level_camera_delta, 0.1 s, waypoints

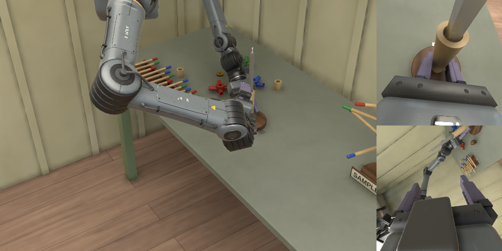R 117 825 1222, 9 18 98, -33 93 -14, 94. L 196 1104 1573, 29 61 -73, -93 0 -37, 32. Base. Camera 1156, -2 59 80, 100 3 0

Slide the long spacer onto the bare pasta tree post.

R500500500 L499501502501500501514 B500500500
